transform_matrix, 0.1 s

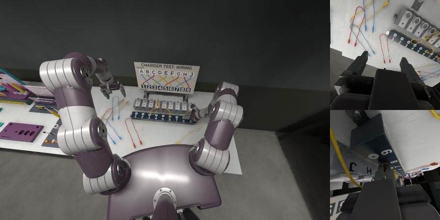R 433 -253 63, 33 58 -75, -87 50 0, 11. L 519 231 335, 0 0 -100, 0 -100 0, 94. Base. Camera 11 -11 905, 52 -8 -85, -15 -99 0
right matrix: -0.372 -0.868 0.329 0.433 -0.648 0.497 0.577 -0.253 -0.664 0.002 -0.747 0.063; gripper: 0.011
left matrix: 1.000 0.000 -0.002 0.519 0.000 -1.000 0.000 0.231 -0.002 0.000 -1.000 0.335; gripper: 0.094
base: 0.000 0.000 0.000

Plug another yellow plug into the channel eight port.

right matrix: -0.375 -0.868 0.325 0.432 -0.650 0.496 0.576 -0.254 -0.661 0.005 -0.750 0.062; gripper: 0.028
